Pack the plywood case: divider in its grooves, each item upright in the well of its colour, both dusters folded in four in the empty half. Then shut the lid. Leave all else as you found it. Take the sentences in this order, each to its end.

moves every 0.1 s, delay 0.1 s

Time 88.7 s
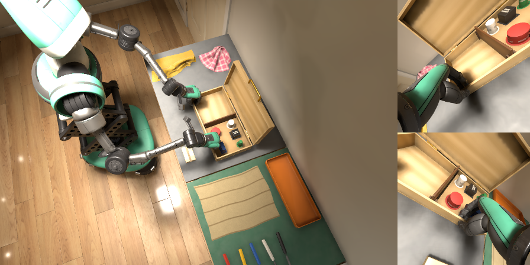C567 R517795356500600500594500533001t517540623i525555626m507556626r490543556l478542551e415766327 L496796413500600501406501467001t515464625i523448625m505448624r490457556l478459551e419740471

R499501499t499504499i499497499m500497499 L500499499t501493498i500502499m500502499
R500500500t500499500i500501500m500501500 L498499500t500501500i499500500m500500499
R500499501500500500500i501502500m500502500 L497500500t500502500i500499500m500499500
Rt500499500i500502500m500502500 L497500500t500502500i500499500m500499500
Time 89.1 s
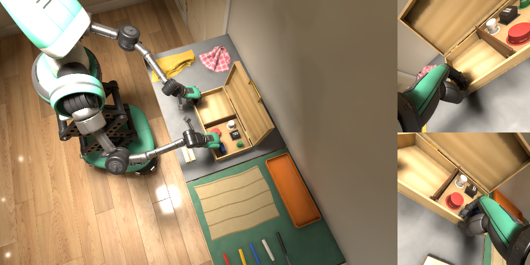C567 R517795356500600500595500532003t517538624i524556626m507556626r490543556l478542551e415766327 L496795413501600501406501467003t515464625i524446625m506447625r490457556l478459551e419740471

R500497502t500499500i500503500m500503500 L498498500t500503500i500498500m500498500
R500494501t500495500i500506500m500506500r500499501l500499501 L499495500t500505500i500494500m500494500r500501501l500501501
R500488500t499494500i500505500m499505500r500500503 L499489500t500505500i500491500m500491500r500501502l500501504
R499483501t499495500r500499504l501498505 L499484502i500493500r500502506l500501503
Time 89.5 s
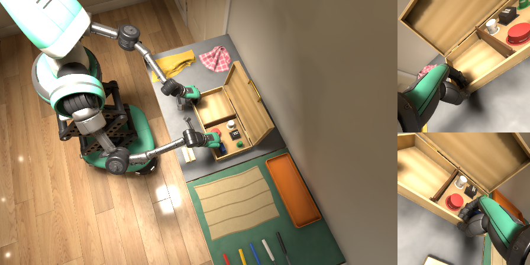C567 R517794356500600500595500533010t517535624i525559625m507560626r490543556l478542551e416766327 L496795413501600501406501467010t515468625i523443625m506443625r490458556l478459551e419740472

R496477507t499499500i499501500r500497505l501499503 L498479507499500500500t500501500r500501504l501501506e503490514
R491473516t499498500i499502500m500502499r500498506l501499506 L494476515497500499500t500501500i500498500m500498500r500502504e504485527
R484475529500499500500t499493500i499508500m500508499 L488481529494501498500t500506500i500493500m500493500r500502503l501501504e499491547
R479481541t500487500i500513500m500513500r500501503l500499504 L483489542492501498500t500512500i500488500m501488500r500501503e490501560
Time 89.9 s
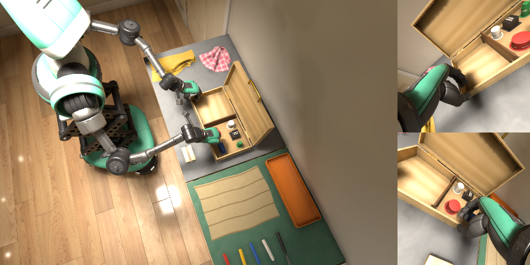C567 R515785360500600500595500533017t515531624i524563625m506563625r490540562l478540556e417764326 L494786416502600499406501466020t515471625i524436625m506436625r490460562l478461557e420736478

R476488547500499500500t500483500i500516500m500516500r500500502 L481496549492501498500t500516500i500484500m501484500e482507563
R475492548t500482500i500517500m500517500 L481498549492501497500t500518500i500483500m500483500e475508560
R475497548500498500500t500482500i500517500m500517500 L481501548492501497500t500518500i500482500m500482500r500499501e469508557
R476498548t500482500i500517500m500517500 L480502548492501498500t500517500i500484500m500483500r500499501e465506553
